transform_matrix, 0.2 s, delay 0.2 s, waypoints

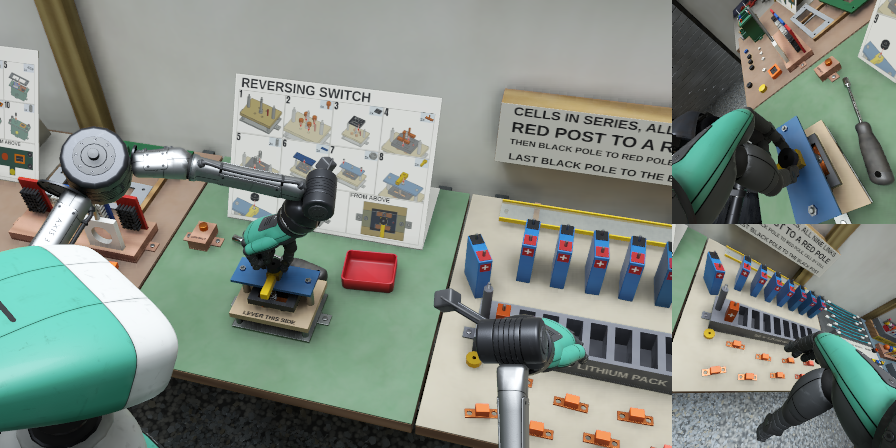R 535 -309 1069, 0 0 -100, 100 0 0, 96, tips 15 -12 123, 21 106 124, 4 106 125, -13 107 122, -28 104 102. L 501 178 980, 1 0 -100, 48 -88 0, 11, tips 16 -28 124, 15 -64 125, 7 -45 63, -10 -43 56, -22 -42 51. Base. Camera -41 -550 1926, 50 52 -69, 68 -73 -5
right matrix: 0.000 1.000 -0.001 0.535 1.000 0.000 0.000 -0.309 0.000 -0.001 -1.000 1.069; gripper: 0.096; thumb: 0.015 -0.012 0.123; index: 0.021 0.106 0.124; middle: 0.004 0.106 0.125; ring: -0.013 0.107 0.122; little: -0.028 0.104 0.102
left matrix: 0.877 0.480 0.008 0.501 0.480 -0.877 0.000 0.178 0.007 0.003 -1.000 0.980; gripper: 0.011; thumb: 0.016 -0.028 0.124; index: 0.015 -0.064 0.125; middle: 0.007 -0.045 0.063; ring: -0.010 -0.043 0.056; little: -0.022 -0.042 0.051
base: 0.000 0.000 0.000

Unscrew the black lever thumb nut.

right matrix: 0.000 1.000 -0.001 0.535 1.000 0.000 0.000 -0.308 0.000 -0.001 -1.000 1.069
left matrix: 1.000 -0.005 -0.001 0.501 -0.005 -1.000 -0.002 0.178 -0.001 0.002 -1.000 0.979; gripper: 0.015; thumb: 0.016 -0.025 0.124; index: 0.015 -0.067 0.125; ring: -0.011 -0.043 0.056; little: -0.022 -0.042 0.050
